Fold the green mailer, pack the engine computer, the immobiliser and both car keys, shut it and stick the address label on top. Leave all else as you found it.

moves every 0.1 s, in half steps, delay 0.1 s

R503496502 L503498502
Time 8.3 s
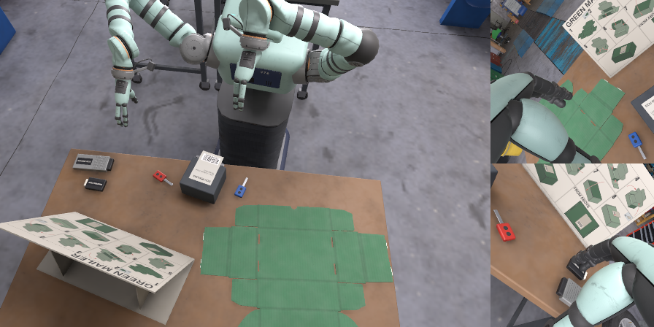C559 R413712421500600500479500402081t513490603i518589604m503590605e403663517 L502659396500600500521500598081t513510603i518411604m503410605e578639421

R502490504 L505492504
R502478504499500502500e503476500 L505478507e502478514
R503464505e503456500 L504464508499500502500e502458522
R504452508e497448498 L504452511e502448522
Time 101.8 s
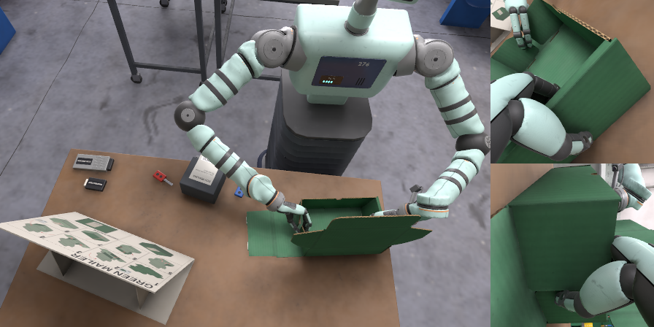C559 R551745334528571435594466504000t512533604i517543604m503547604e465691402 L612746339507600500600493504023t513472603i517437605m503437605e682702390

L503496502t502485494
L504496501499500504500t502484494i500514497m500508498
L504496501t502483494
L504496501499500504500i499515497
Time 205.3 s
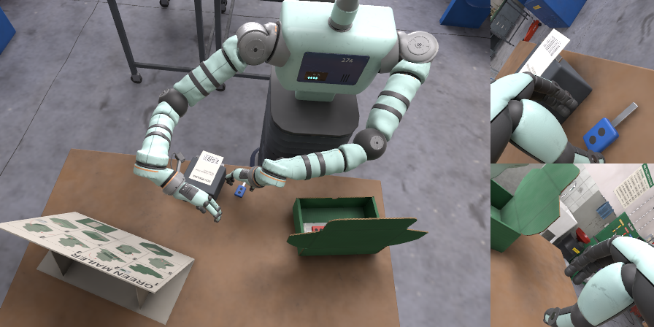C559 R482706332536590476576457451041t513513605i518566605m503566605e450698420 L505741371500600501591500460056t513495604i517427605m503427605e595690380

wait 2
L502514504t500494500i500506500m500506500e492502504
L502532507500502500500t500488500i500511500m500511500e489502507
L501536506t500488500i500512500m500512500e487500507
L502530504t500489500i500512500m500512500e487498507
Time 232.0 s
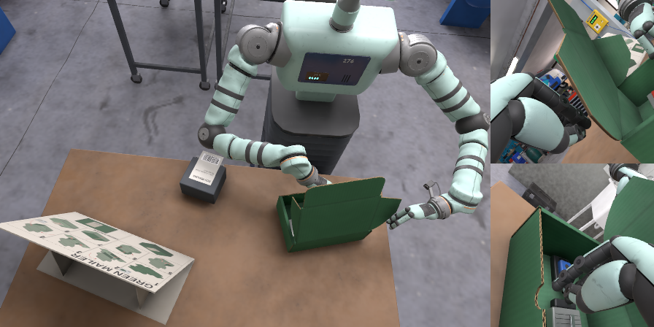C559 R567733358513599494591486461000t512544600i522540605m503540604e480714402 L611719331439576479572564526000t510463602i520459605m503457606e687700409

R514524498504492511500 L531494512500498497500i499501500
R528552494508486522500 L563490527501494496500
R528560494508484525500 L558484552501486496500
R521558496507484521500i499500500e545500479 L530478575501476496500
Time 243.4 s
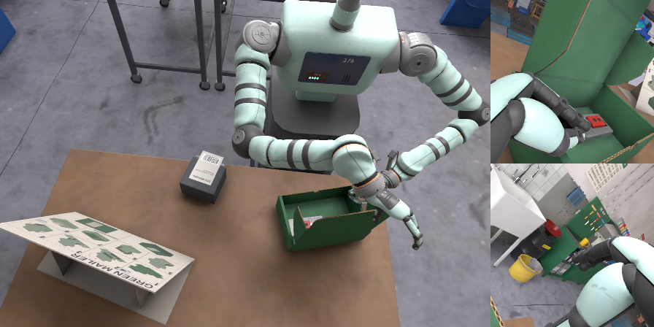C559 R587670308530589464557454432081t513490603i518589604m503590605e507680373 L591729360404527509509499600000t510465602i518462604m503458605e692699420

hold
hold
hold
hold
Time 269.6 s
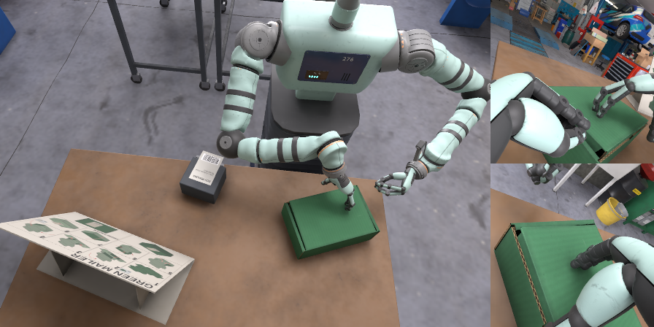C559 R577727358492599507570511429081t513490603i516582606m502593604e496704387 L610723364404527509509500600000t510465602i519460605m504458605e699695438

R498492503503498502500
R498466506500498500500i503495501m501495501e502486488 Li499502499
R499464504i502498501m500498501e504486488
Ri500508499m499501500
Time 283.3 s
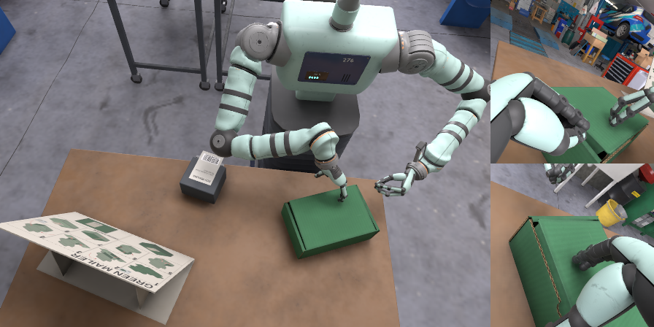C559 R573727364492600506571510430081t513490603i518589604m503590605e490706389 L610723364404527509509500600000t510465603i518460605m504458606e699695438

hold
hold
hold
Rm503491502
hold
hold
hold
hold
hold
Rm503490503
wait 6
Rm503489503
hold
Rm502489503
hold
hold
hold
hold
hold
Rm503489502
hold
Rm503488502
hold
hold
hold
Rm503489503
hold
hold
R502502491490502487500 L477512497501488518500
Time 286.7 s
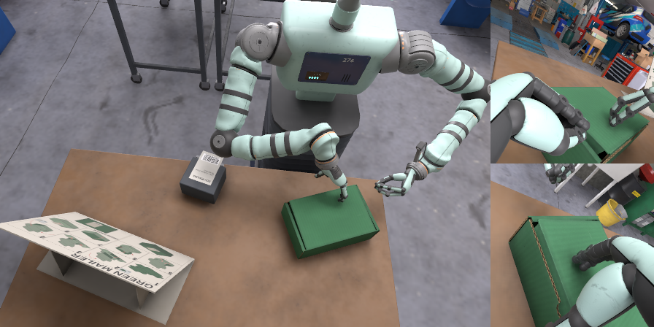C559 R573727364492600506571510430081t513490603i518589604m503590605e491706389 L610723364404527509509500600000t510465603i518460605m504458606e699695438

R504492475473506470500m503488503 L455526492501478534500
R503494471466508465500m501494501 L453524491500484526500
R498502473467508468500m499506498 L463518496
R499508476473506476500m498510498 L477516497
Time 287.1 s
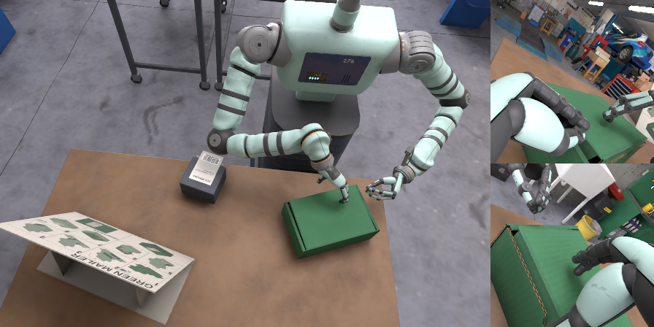C559 R574726359510599489567485428081t513490603i518589604m506579608e487713397 L603727362401511499499500600000t510465603i518460605m504458606e689711444

R502508478483502486500m498509498 L491516498
R504504483 L499514502
R503500490m499502499 L500510503
R501498493498500499500
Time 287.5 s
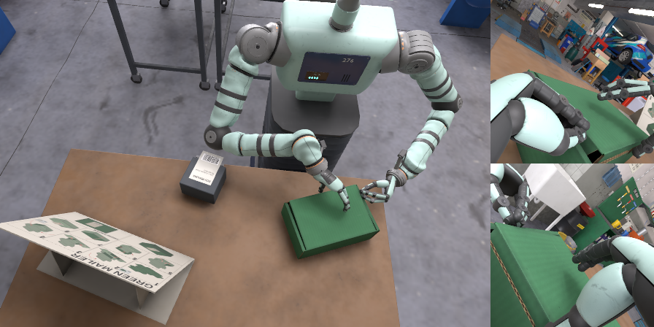C559 R575728354521595476563468429081t513490603i518589604m504589606e485717403 L600730361401510499499500600000t510465603i518460605m504458605e685715443

R499496494 L499508502
R499488494 Lm499502499
R501478496 L500508500503500500500
R501466496
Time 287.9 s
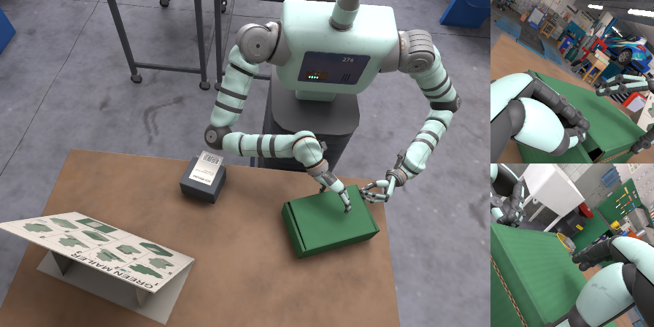C559 R575727352521595476563467429081t514488603i518589604m503590605e485717403 L600730361401510499499501600000t510465603i518460605m504458606e685715443

R502458494
R503454490 Lt500499499
R504452485t498502500
R504450483
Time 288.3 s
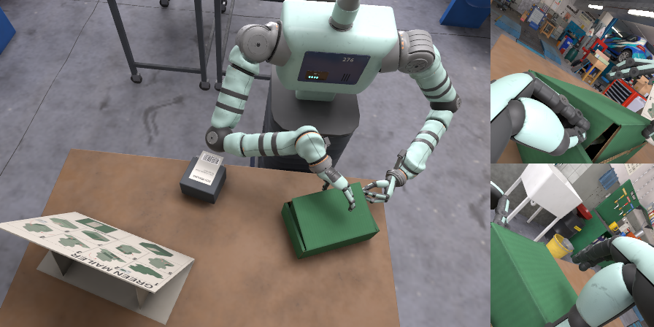C559 R576719351522595476563467429081t513489603i518589604m503590605e486713398 L600730361401510498499501600000t510465603i518460605m504458605e685715443

R504450483
R504456483
R503460484t499502500
R503464487t499503500
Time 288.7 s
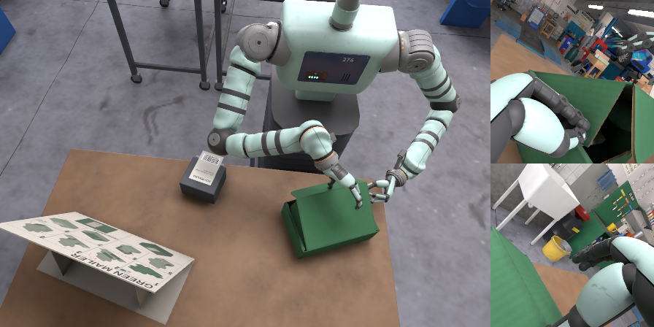C559 R577708347521595476563468429081t513489603i518589604m503590605e489708391 L600730361401510498498501600000t510466602i518460605m504458605e685715443

R503462490t499504501
R500450500t500504501
R498442509t500500501
R497460507t501497500
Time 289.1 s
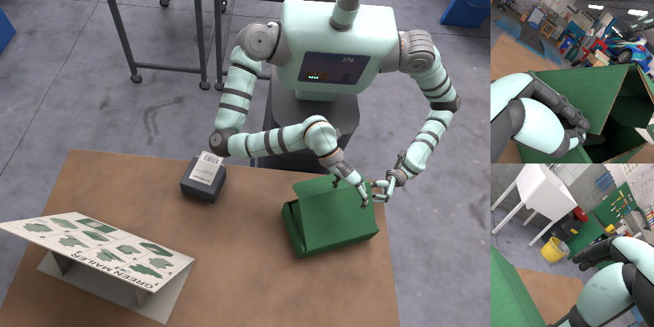C559 R577700346521595476563468429081t512493603i518589604m503590605e490702387 L600730361401510498499501600000t510466602i518460605m504459605e685715443

hold
hold
Rt500499500
hold
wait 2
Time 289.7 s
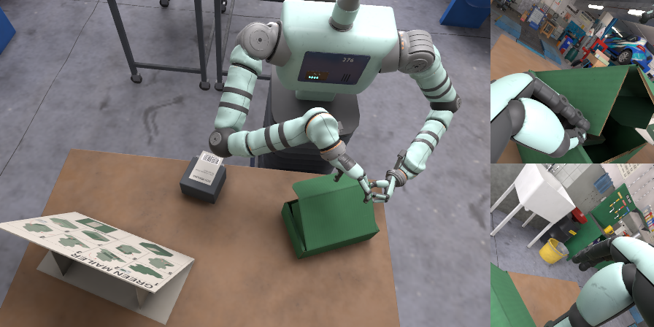C559 R577695346522595475563467429081t513489603i518589604m503590605e490699385 L600730361401510498499501600000t510466602i518460605m504459605e685715443

R499492514502504501500t500505501i500492501m500495500 L500498503
R502486527502508501500t500510501i500487501m500489500 L501484506503498500500
R502486532502510501500t500508501i500493501m500488500 L503466525502484501500
R501488534502510501500t500506500i500495500m500495500 L501454544500468500500t500498500
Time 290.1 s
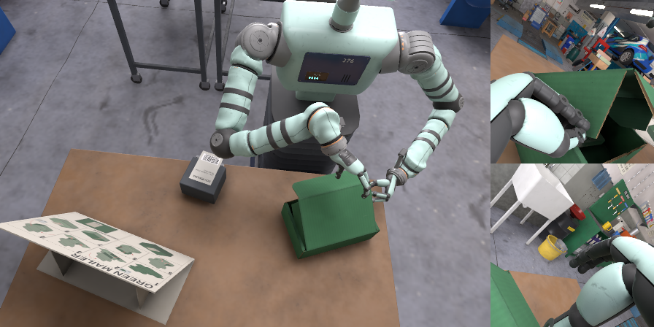C559 R577694350520595476560468427072t513496604i518579605m503582605e491698384 L601728361401510496496500600000t510466602i518460605m503458605e686714443

R498488537502510501500t500505500m500496500 L485456542498458499500
R498490537502510501500t500510501i500492500m500497500 L467468525499458502500e481520511
R499494533502510501500t500502500i500499500m500498500 L455478505499466502500e461544494
R499496530502510501500 L451482494500478500500e458544476
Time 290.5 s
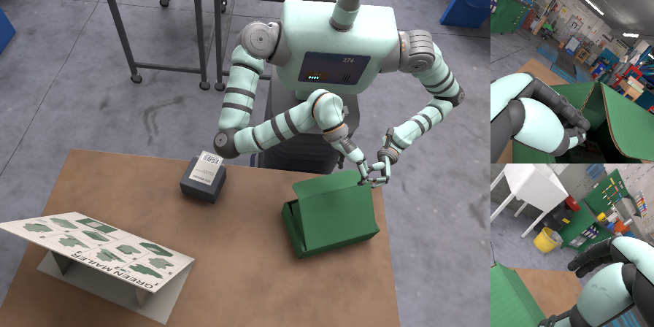C559 R577692357517595475555470422059t513504605i517574606m504577605e494697382 L597720367406510467467500594000t509465603i518460605m503458605e688712449

R499498530502510501500 L469470491501490498500e482520465
R501498534502512501500 L492454488e510490452
R502498535502512501500 L506438474500508500500
R502500532500510500500 L513430459499516502500t501495499i500503499
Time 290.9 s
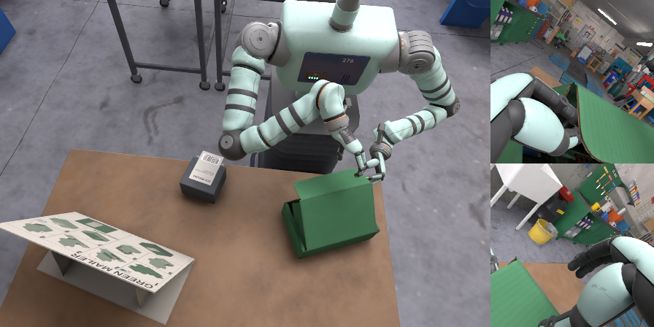C559 R577692364515596475548471417062t513502605i518576605m504576605e497696381 L592713364408511461461500592000t509465603i518460605m503458605e684716442

R501502534500510500500 L516430441500522500500t502490497i499506498m501504498
R498502532500510500500 L516436436500524500500t503485495i499509496m501506497e544396413
R498502519500506500500 L511458458500514500500t503486495i498509496e524428448
L503484487500504500500t503487495
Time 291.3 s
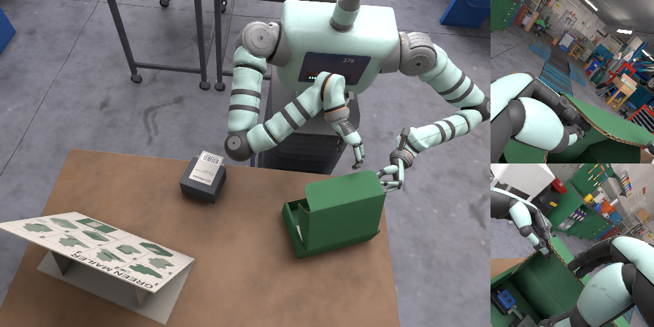C559 R578693370513595473541470414062t513502604i518576605m504576605e502695380 L595699352403510476476500597000t510461602i520463604m503458606e694698423

R498496506 Li497504498
Lt503490496m500506497
Lt503496499i500501500m500504498
Lt502501501i501498501m500502499
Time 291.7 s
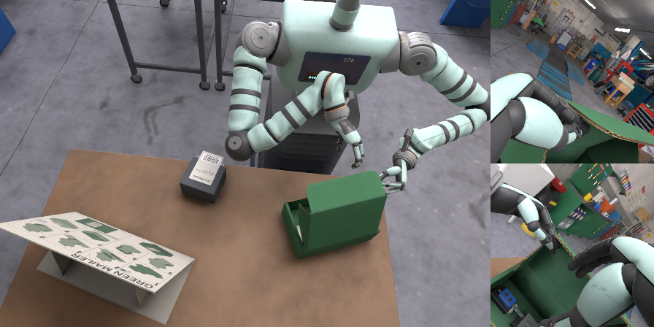C559 R578693371513596473541470414062t513502604i518576605m504576605e502695380 L596698352403510477476500597000t509461602i517463604m503457606e695694421

R502518507496506499500 Lt502501500i501498501
R507554516490514497500 Lt502501500i501498501m500501499
R512582514481516492500 L498496503i501498501
R514596498469514488500e472518516 Lt502500500m500502499
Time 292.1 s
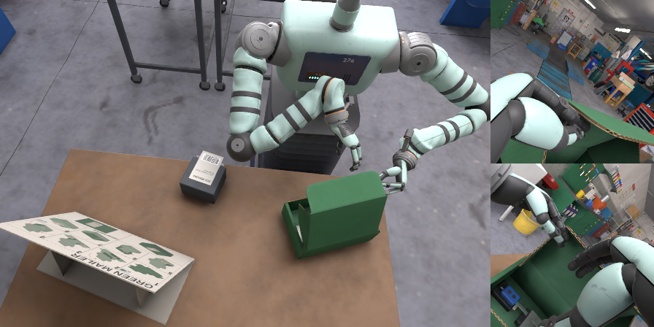C559 R579701372513594467535465413062t513502604i518576605m504576605e503699382 L596699351403510476476500597000t509462603i518461604m503457606e695694421

R518594474469510488500e473486496 Lt501500500
R523582449478506493500e491476485
R527570432493506497500e509476482
R533558424509508502500e526474480 Lm501502499
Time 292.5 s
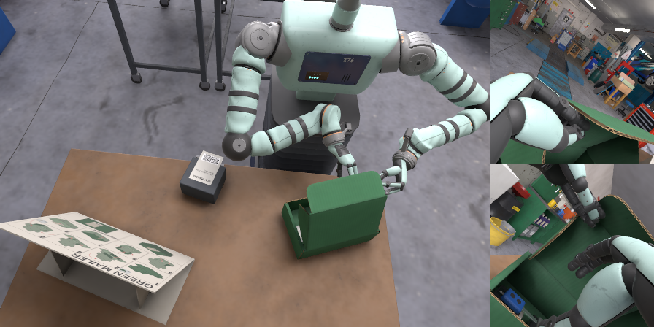C559 R584721363515585449526447419062t513502604i518576605m504576605e500700383 L596699351403510476476500597000t510462602i519461604m502457606e695694421

R532552421523506506500e530468478
R526554426532504508500e527464478
R518556440535502508500e525468482
R512552456536500506500e521474486
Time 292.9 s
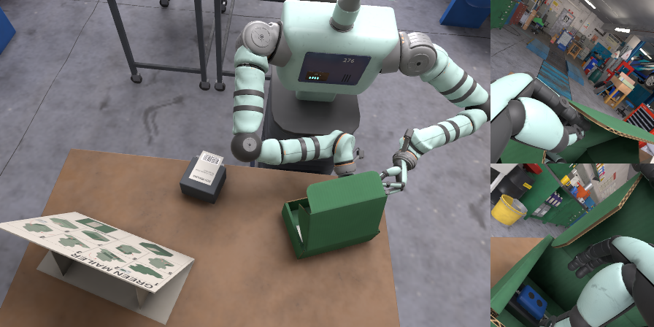C559 R591735347508593464524463410062t513502604i517576605m504576605e506694379 L596699351403510476476500597000t510462602i519461604m503457606e695694421

R505546471535500508500
R504540483531500507500
R502534491525498504500
R499524494517500504500
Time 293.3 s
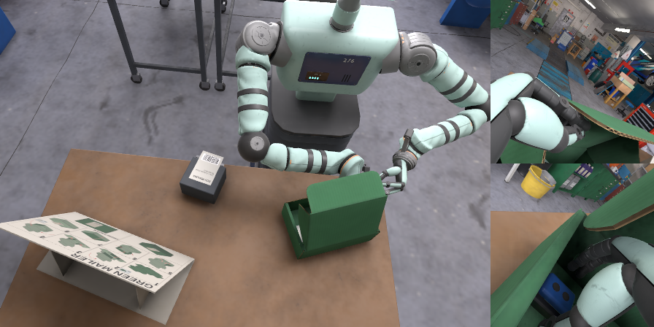C559 R592746342503599488526487404062t513502604i517576605m504576605e511691377 L596699351403510476476500597000t510462602i519461604m503457606e695694421

R500516497513500503500 Li501499501
R500510500509500502500 Lm500502499
R499506502
hold
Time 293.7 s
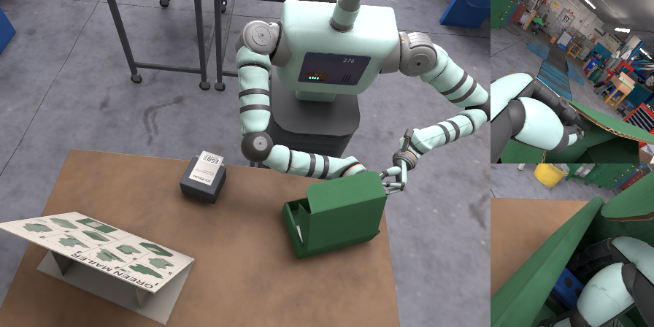C559 R593750342500600497526497403062t513502604i517576605m504576605e513691377 L596699351403510476476500597000t510463602i519462604m503457606e695694421

hold
Rt500503500i500498500m500497500
Rt500508500i500492500m500491500
Rt500512500i500489500m500488500
Rt500512500i500489500m500489500
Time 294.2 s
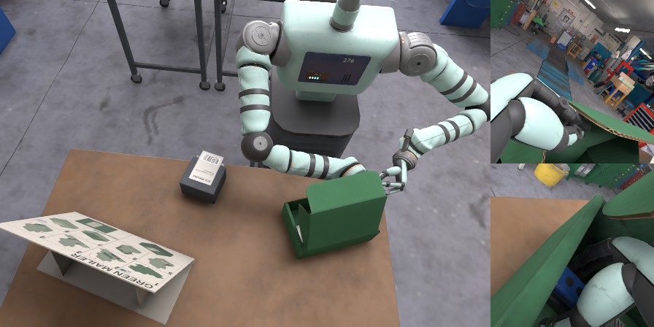C559 R593750342500600497526497403054t513505604i517572606m504571605e513692377 L596699351403510476476500597000t510463602i519462604m503457606e695694421

Rt500505500i500498500m500499500
Rt501518497i500490498m500495499
Rt503532491i500480495m500490497
Rt504541484i499473492m500485496
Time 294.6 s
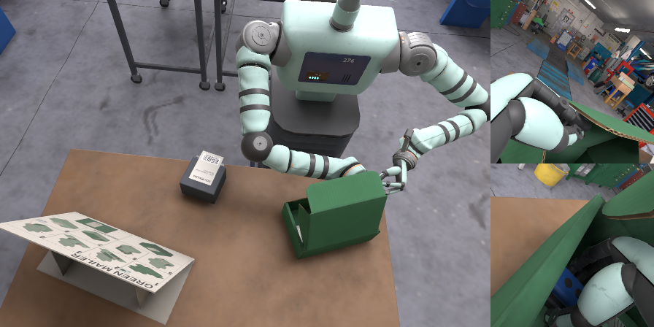C559 R592750342500600497526497403038t513514604i518564605m504565605e513692377 L596699351403510476476500597000t510463602i519462604m503457606e695694421

Ri499474492
Rt504539484i499473491m500484495
Rt503535487i500476493m501486496
R493496499t503529491i501480495m501488497
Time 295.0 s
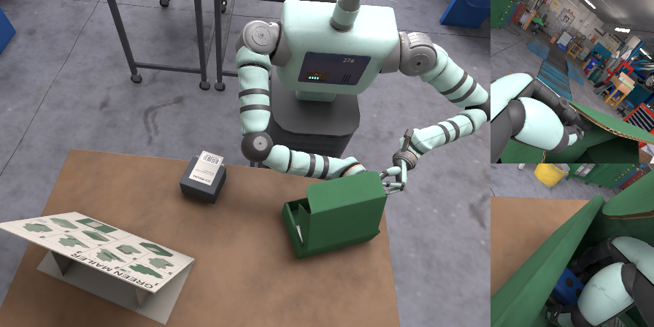C559 R592750342500600497526497403035t513516604i516564605m503564605e513692377 L596699351403510476476500597000t510463602i519462604m503457606e695694421

R488496498t501521495i501485497m501491498
R487498497t500515497i501490498m500493499
R487498497t500511498i500492499m500495499
R490498500t500508499i500494500 Li501497501
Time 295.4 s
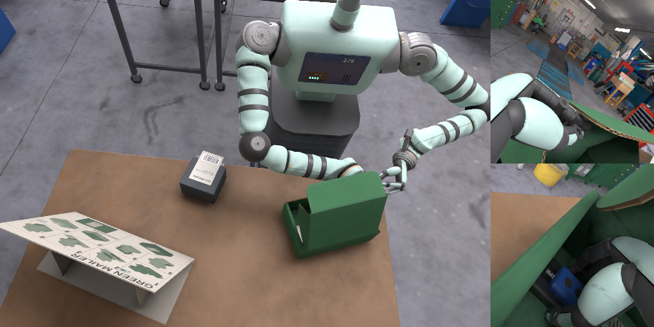C559 R590750341501600496526496403037t513514604i518564605m503564605e512691377 L596699351403510476476500597000t510463602i519462604m503457606e695694421

Rt500507499i500495499m500497499
Rt500511498i500492499m500495499
Rt501518496i499488497m500493498
Rt501517497i499489498m500494499
Rt500506500i500497500m500498500
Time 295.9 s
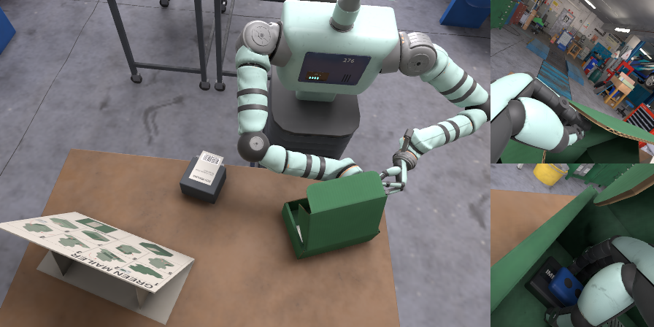C559 R590750341500600497526497403037t513514604i518563605m503563605e511691377 L596699351403510476476500597000t510463602i519461604m503457606e695694421

Rt500499500i501501500m500501500
Rt500498500i501502500m500502500 Li501498501
Rt500498500i500502500m500502500
Rt500497500i500503500m500503500
Rt500494500i500506500m500506500
Rt500487500i500510500m500510500
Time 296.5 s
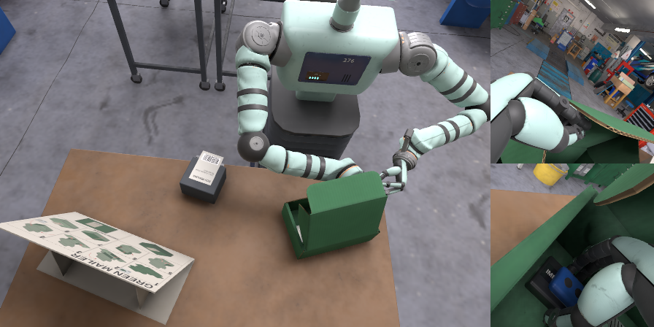C559 R590750341500600497526497403042t513512604i518566605m503566605e511691377 L596699351403510476476500597000t510462602i520461605m503457606e695694421

Rt500487500
Rt500488499
Rt500492499
Rt500496499
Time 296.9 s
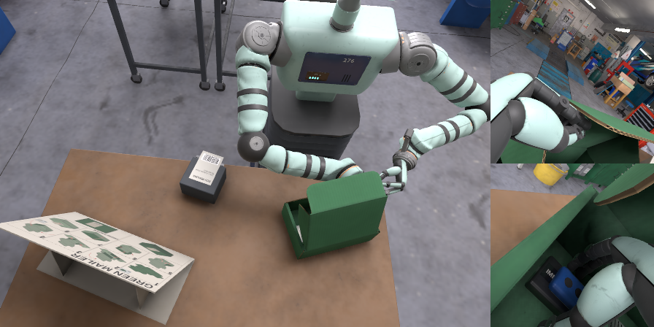C559 R590750341500600497526497403063t513500604i518576605m503575605e511691377 L596699351403510476476500597000t510462602i520461605m503457606e695694421

Rt500503500
Rt500505501
R499494502t500505501 Li500499501
R499488502498502499500e501490496
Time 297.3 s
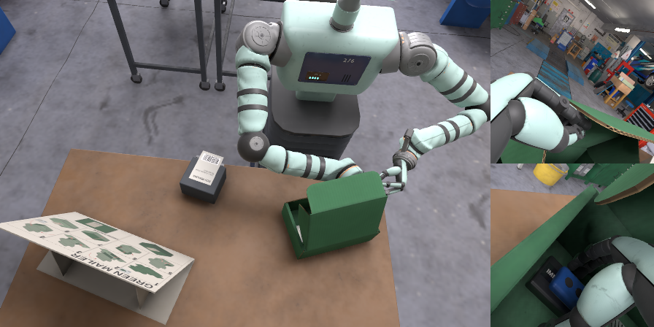C559 R590750341500600496526496403064t513499604i518576605m503576605e511692377 L596699351403510476476500597000t510462602i520461605m503457606e695694421

R498478503494502498500t500502500 Lt500500499
R498462509481500495500 Lm501503499
R495446516468500492500
R493440525462500490500
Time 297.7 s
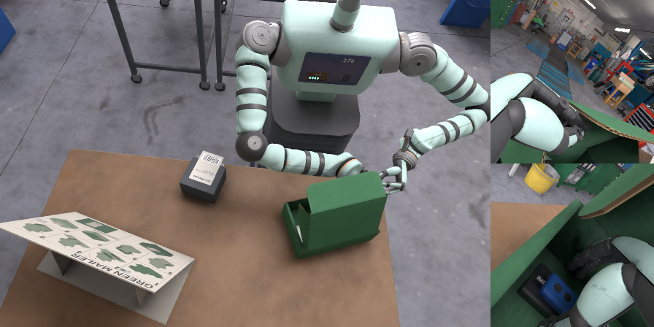C559 R590744341503599487525486404061t513502605i518576605m503576605e509690377 L596699351403510477476500597000t510463602i519461604m503457606e695694421

R491438534462500490500 Lt500499500
R486436550463500491500e478516508
R482434565466500491500e480522512 Li500499500
R477438577471496492500e478528518
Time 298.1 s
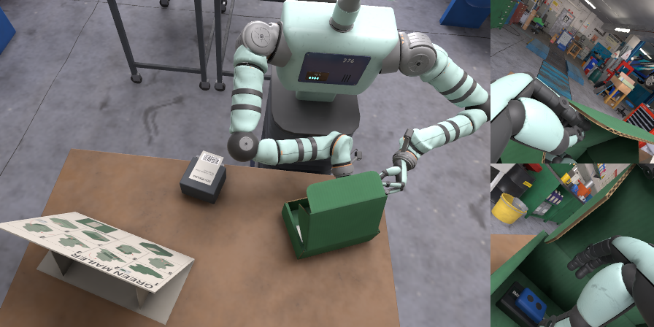C559 R588731349510591460523459412061t513502604i518576605m503576605e504693378 L596699351403510477476500597000t510463602i519461604m504457606e695694421

R472440583477494494500e477528520
R472434583491492498500e482524516 Lt500499500
R473422573507490503500e492522514
R479406552525490510500e511518509
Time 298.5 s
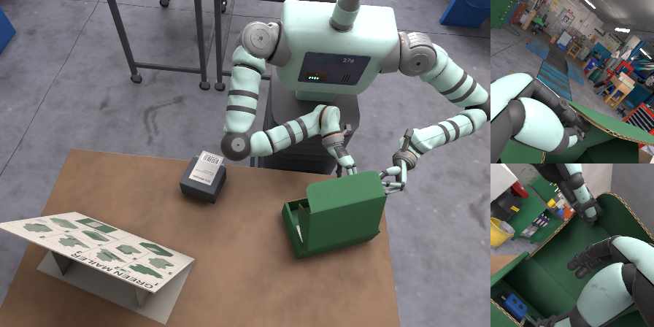C559 R582716366516586451526448418061t513502604i518576605m503576605e499698382 L596699351403510477476500597000t509464602i519463604m504457606e695694421

R483394530534488515500e537510502
R488384508532484515500e539468477 Li501497501
R491388493524484512500e511400448
R495426493513490506500e494406457 Lm500502498
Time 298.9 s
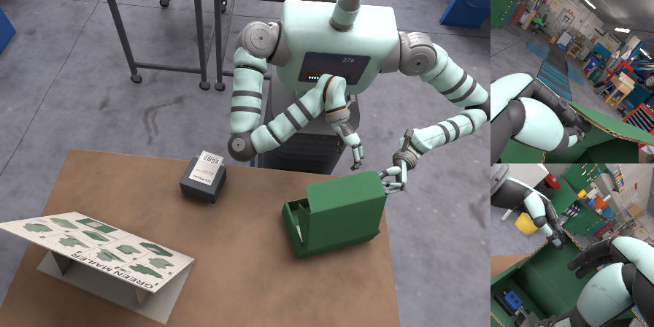C559 R579694371512596473539471413062t513502604i518576605m503576605e504698381 L596698351403510476476500597000t509464603i519463604m504457606e695694421

R496472499e494462485
Re498494496 Lt501499499m500502499
Lm500502499
hold
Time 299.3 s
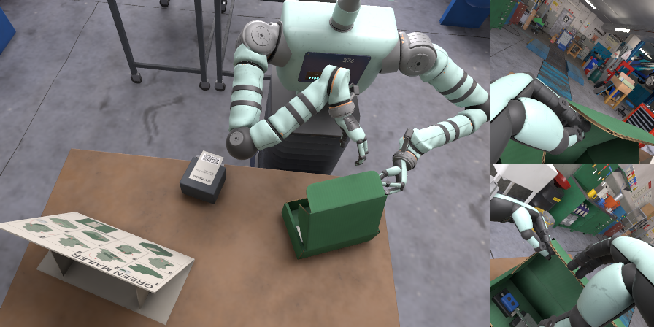C559 R579688370511597477542475413062t513502604i518576605m503576605e503685375 L596699351403510476476500597000t509463602i519462604m503457606e695694421

hold
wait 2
R498496506
hold
hold
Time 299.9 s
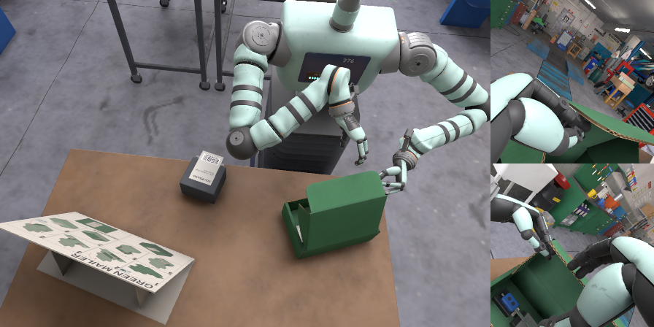C559 R579688371511597477542474413062t513502604i518576605m503576605e503685375 L596699351403510476476500597000t509464602i519462604m503457606e695694421

Lt501500500
hold
R499494494500496500500t500495500i500506500m500506500 L495506516500496500500
R501488480500492500500t500489500i500511500m500512500 L489520540500488500500t500499500e492524517
R501484470500490500500t500488499i500512499m500513500 L486536553498482499500e482548532
R501486467502490501500 L483550553498480499500e468574553
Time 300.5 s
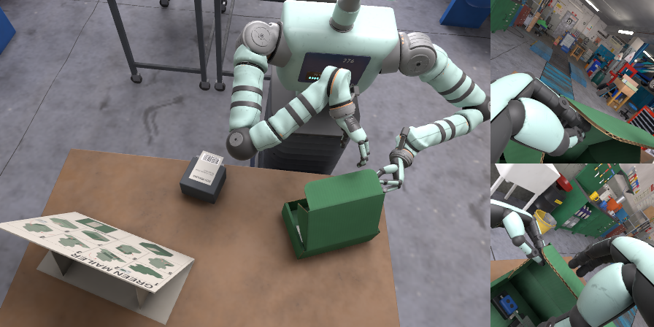C559 R579687368511597478544475414072t513497605i518582606m503581606e503687376 L595701355404510472472499596000t510464602i519462604m503457606e695697423

R501492467502488501500 L489556545500484500500e466570565
R501496470500488500500 L499552533500492500500
R501500470498490499500 L515546522500504500500
R501504470498490499500 L536540516500516500500
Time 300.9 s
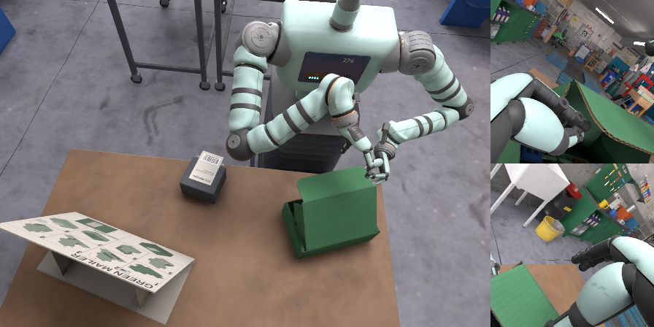C559 R580685361512597480552477418081t513490603i518588605m503590605e503692378 L593713364408510462461500592000t509464602i519462604m503457606e689710436

R499510469500488500500 L540538504500530500500
R498514470498488499500 L530536488500544500500
R498520470498490499500 L518540474501544498500
R498522470498490499500 L506540467501534498500
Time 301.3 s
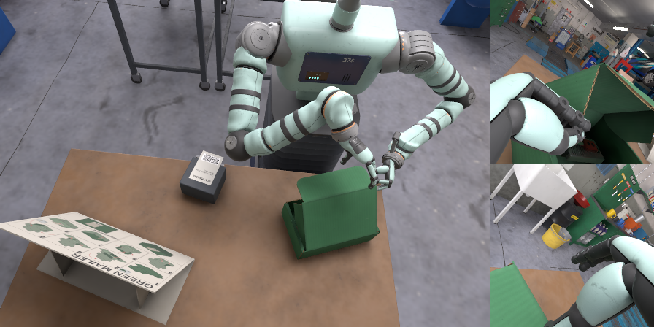C559 R580688354514597481559476423081t513489603i518588605m503590605e501696380 L600722365402509482482501598000t509464602i519462604m503457606e691708445

R496518479500492500500 L496532473500522500500
R496508492500496500500 L493522489500512500500
L494514501
L498510503
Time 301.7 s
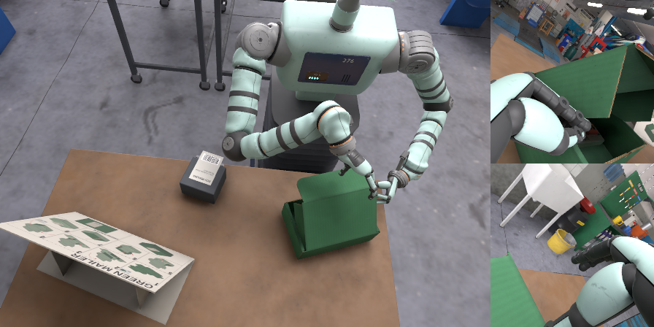C559 R580692349515597482563476426081t513489603i518588605m503590605e500699382 L601730360400509501501500600000t509464602i519462604m503457606e681720446

L498510503
hold
L496508502i500499500
hold
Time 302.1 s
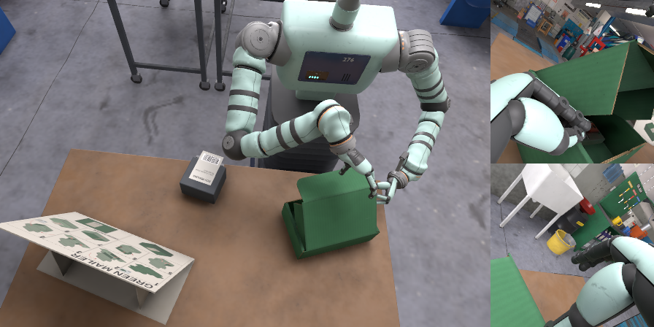C559 R580692349515597481563476426081t513489603i518588605m503590605e500699383 L601730360400509501501501600000t509464602i519461604m504457606e679720446

Lt500500499
hold
hold
R498496499 Lm499501500
hold
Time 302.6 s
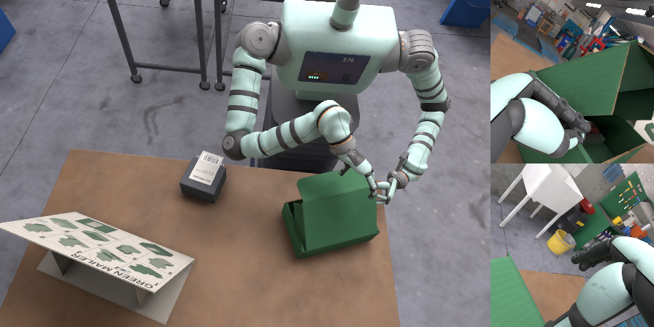C559 R580692349515597482563476426081t513489603i518588605m503590605e500699382 L601730360400509500500501600000t509465602i518463604m504458606e679721446

hold
hold
R496524515 Lm499501499
R492550527e489544532
R493550522502500501500
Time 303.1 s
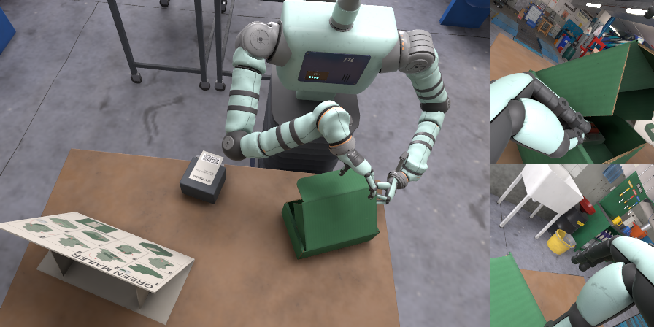C559 R580694350515597482563476426081t513489603i518588605m503590605e499701384 L601730360400509500501501600000t509465602i518463604m504458606e679720446

R497542510503500502500
R499540504505500504500
R499544502506500505500
R500544497509500507500
